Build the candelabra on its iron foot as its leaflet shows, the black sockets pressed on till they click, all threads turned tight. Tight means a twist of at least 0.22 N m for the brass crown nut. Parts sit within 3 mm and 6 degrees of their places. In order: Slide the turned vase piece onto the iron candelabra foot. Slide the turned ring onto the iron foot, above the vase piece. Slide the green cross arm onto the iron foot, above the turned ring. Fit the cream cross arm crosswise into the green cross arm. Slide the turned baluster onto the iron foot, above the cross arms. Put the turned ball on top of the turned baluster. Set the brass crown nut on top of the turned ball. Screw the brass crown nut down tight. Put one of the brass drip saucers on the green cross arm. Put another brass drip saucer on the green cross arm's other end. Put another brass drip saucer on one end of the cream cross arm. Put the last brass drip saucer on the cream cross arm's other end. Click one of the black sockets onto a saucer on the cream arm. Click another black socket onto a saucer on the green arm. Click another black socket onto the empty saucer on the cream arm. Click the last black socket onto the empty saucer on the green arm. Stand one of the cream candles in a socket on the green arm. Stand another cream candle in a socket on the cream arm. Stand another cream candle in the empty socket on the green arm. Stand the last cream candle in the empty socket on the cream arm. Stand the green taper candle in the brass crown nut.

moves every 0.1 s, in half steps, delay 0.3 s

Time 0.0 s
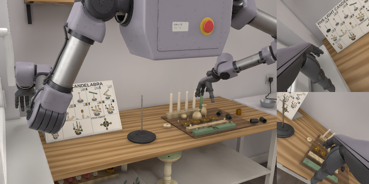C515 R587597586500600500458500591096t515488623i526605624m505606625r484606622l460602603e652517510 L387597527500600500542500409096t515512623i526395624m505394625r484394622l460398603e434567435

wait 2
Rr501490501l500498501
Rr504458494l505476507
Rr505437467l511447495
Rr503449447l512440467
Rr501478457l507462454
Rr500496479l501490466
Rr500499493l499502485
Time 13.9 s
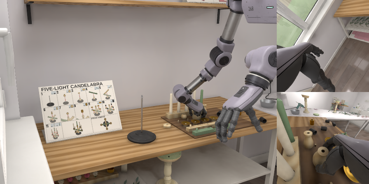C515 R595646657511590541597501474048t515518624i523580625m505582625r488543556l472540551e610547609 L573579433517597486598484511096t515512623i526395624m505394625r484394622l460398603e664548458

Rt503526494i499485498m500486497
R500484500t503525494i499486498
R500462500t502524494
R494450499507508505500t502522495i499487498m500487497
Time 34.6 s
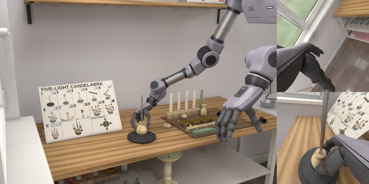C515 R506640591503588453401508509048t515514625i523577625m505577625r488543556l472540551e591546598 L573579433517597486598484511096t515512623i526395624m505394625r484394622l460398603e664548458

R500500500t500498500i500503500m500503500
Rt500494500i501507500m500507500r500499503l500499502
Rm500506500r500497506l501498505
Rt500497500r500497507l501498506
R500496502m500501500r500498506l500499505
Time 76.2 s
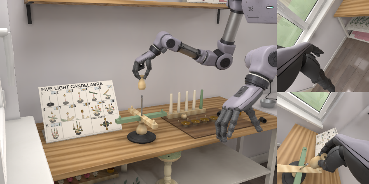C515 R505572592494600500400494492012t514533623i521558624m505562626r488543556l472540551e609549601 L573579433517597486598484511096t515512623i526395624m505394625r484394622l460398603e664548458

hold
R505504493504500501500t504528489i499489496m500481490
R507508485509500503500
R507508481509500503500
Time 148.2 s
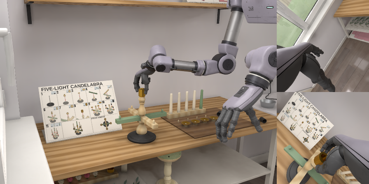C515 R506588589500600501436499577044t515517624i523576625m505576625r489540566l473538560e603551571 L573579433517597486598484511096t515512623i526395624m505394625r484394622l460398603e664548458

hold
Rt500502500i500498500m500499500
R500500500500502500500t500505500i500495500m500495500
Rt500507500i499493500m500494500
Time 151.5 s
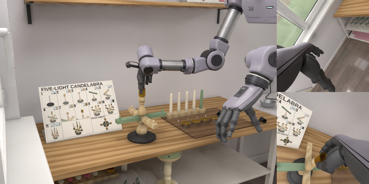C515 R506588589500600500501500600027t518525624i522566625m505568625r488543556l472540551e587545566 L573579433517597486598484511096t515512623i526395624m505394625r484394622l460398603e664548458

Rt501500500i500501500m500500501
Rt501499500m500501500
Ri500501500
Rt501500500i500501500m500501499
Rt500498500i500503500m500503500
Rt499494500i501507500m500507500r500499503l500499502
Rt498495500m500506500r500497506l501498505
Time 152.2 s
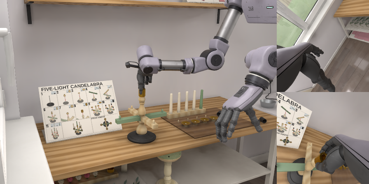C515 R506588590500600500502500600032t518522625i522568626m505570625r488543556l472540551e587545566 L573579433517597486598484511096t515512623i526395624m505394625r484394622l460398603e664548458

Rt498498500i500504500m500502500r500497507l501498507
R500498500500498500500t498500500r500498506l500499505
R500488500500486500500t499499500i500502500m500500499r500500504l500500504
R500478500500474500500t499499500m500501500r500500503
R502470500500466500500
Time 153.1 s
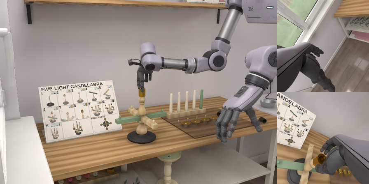C515 R506583589500600500482500598044t515517625i523577626m505577625r489540566l473538559e592547566 L573579433517597486598484511096t515512623i526395624m505394625r484394622l460398603e664548458

R556540529504502501500
R568562543506504501500
R578576551509502503500
R583582557510500500500
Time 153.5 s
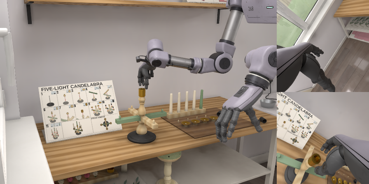C515 R512583592499600501470499595061t515509625i524585626m505585625r489540566l473538559e602550569 L573579433517597486598484511096t515512623i526395624m505394625r484394622l460398603e664548458

R587582556510498500500
R589578556508498501500
R590574551504496501500
R594574553502494500500
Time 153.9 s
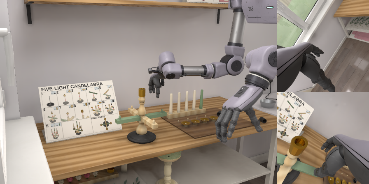C515 R528599603499600507471493595066t515506625i524587626m505587625r489540566l473538559e621553578 L573579433517597486598484511096t515512623i526395624m505394625r484394622l460398603e664548458

R594570553502492500500
R598566552500492498500
R600562548496492499500
R606560549494492499500
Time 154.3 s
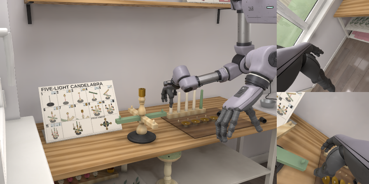C515 R548615615498599510468490594066t515506625i524587626m505587625r489540566l473538559e639550588 L573579433517597486598484511096t515512623i526395624m505394625r484394622l460398603e664548458

R605554547492492499500
R599546542491494497500
R588536538489494498500
R566526527492496499500
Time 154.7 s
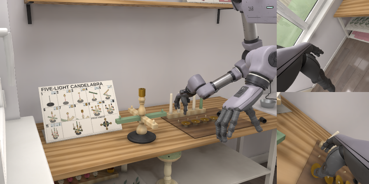C515 R570628625499600507462493592066t515506625i524587626m505587625r489540566l473538559e654543599 L573579433517597486598484511096t515512623i526395624m505394625r484394622l460398603e664548458

R544516519494498499500
R519508507
R507502503
hold
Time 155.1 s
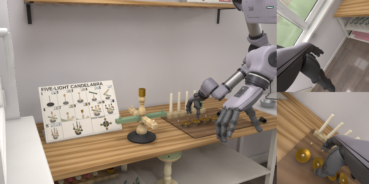C515 R586636632500600501458499591066t515506625i524587626m505587625r489540566l473538559e662537605 L573579433517597486598484511096t515512623i526395624m505394625r484394622l460398603e664548458

hold
R498514500
R498528502
R498536500
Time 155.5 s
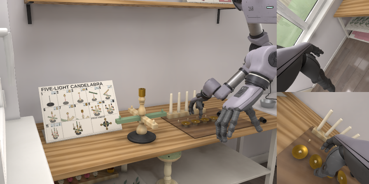C515 R588636632500600500458500591066t515506625i524587626m505587625r489540566l473538559e662537606 L573579433517597486598484511096t515512623i526395624m505394625r484394622l460398603e664548458

R500534500
R500528500
R500524500
hold
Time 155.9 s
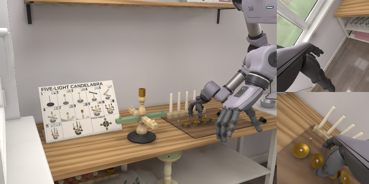C515 R588642633500600500458500591066t515506625i524587626m505587625r489540566l473538559e658540604 L573579433517597486598484511096t515512623i526395624m505394625r484394622l460398603e664548458

R500504500
hold
R500500500t500503500i500498500m500496500
Rt500506500i499494500m500493500
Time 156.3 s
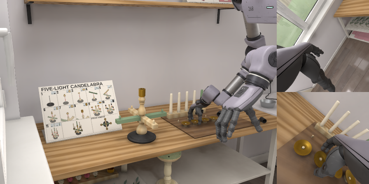C515 R588646633500600500458500591066t515506625i524587626m505587625r489540566l473538559e656541603 L573579433517597486598484511096t515512623i526395624m505394625r484394622l460398603e664548458

Rt500509500i499491500m500490500
Rt500509500i499491500m500495500
Rt500503500i500496500m500495500
Rt500499500m500499500
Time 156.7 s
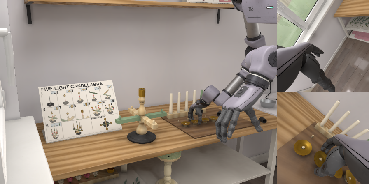C515 R588646633500600500458500591054t515512625i524582626m505581625r489540566l473538559e656541603 L573579433517597486598484511096t515512623i526395624m505394625r484394622l460398603e664548458

Rt500500499m500498500r500500499l500500499
Rt500502499i500499499r500500498
Rl500500498
Rt500503500i500499500
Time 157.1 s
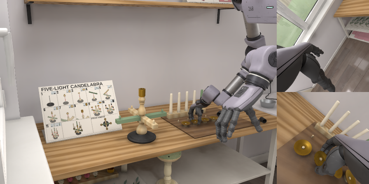C515 R588646633500600500458500591050t515513625i523578626m505578626r489540566l473538559e656541603 L573579433517597486598484511096t515512623i526395624m505394625r484394622l460398603e664548458

hold
Rm500498499
hold
R500488500
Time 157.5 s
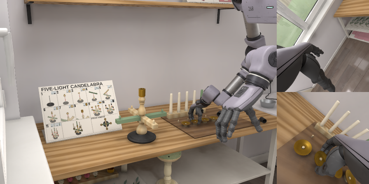C515 R588646633500600500458500591049t515513624i523578625m505578626r489540564l473538557e656541603 L573579433517597486598484511096t515512623i526395624m505394625r484394622l460398603e664548458

R500466502
R496452499500498500500
R487448494502498500500
R464450482504496499500
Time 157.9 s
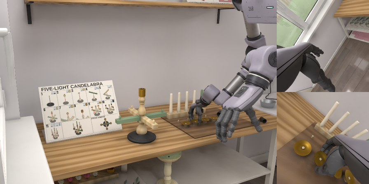C515 R588643633500600500458500591049t515513624i523578626m505578625r489540564l473538557e658540604 L573579433517597486598484511096t515512623i526395624m505394625r484394622l460398603e664548458

R436454468506494501500
R413456456506494501500
R404452450505494503500
R402448448503492504500
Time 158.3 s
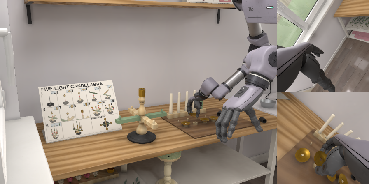C515 R580632629500600503455497590049t515513624i523578626m505578625r489540564l473538557e659539604 L573579433517597486598484511096t515512623i526395624m505394625r484394622l460398603e664548458

R404446450501492504500
R404442448499492504500
R406438447497492505500
R414442448495492505500
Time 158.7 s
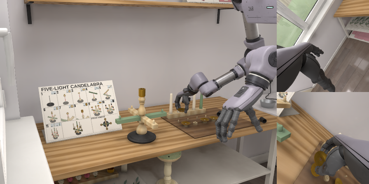C515 R560621618497600505451494587049t515513624i523578626m505578625r489540564l473538557e650546595 L573579433517597486598484511096t515512623i526395624m505394625r484394622l460398603e664548458

R422448449495492505500
R440464458494492501500
R456484469494492499500
R473504482
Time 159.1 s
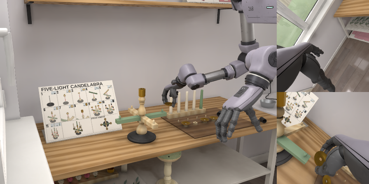C515 R541609607494600502446495584049t515513624i523578626m505578625r489540564l473538557e639550587 L573579433517597486598484511096t515512623i526395624m505394625r484394622l460398603e664548458

R488524492
R497526496
hold
R500504500
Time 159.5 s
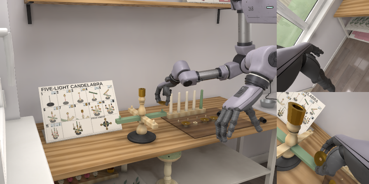C515 R534609603494600499443498582049t515513624i523578626m505578625r489540564l473538557e633552583 L573579433517597486598484511096t515512623i526395624m505394625r484394622l460398603e664548458

hold
R500500500
R500502500498498498500
R498506500495498493500
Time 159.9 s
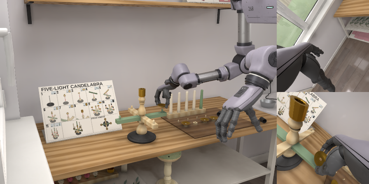C515 R534611602494600499443498582049t515513624i523578626m505578625r489540564l473538557e632552583 L573579433517597486598484511096t515512623i526395624m505394625r484394622l460398603e664548458

R498510500497500492500
R498512500
R500516500
R500514500
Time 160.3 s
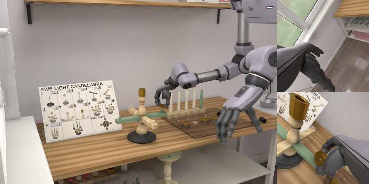C515 R534612602497600497443501582049t515513624i523578626m505578625r489540564l473538557e631552584 L573579433517597486598484511096t515512623i526395624m505394625r484394622l460398603e664548458

R500514500
R500518500
R500518500
R500516500
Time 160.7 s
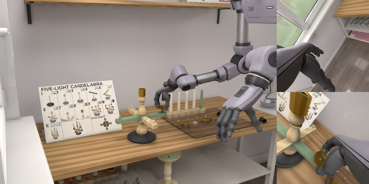C515 R534615602498600497443501582049t515513624i523578626m505578625r489540564l473538557e630552584 L573579433517597486598484511096t515512623i526395624m505394625r484394622l460398603e664548458

R502512500
hold
hold
hold
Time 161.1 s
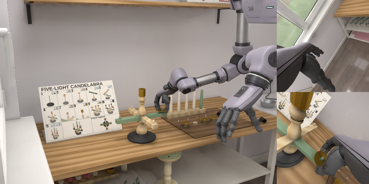C515 R534619602498600497443501582049t515513624i523578626m505578625r489540564l473538557e630552584 L573579433517597486598484511096t515512623i526395624m505394625r484394622l460398603e664548458

Rt500501500m500499500
Rt500501500i500499500m500499500
Rt500499500i500501500m500501500
hold
Rt500499500i500502500m500502500
Rt500498500i500502500m500502500
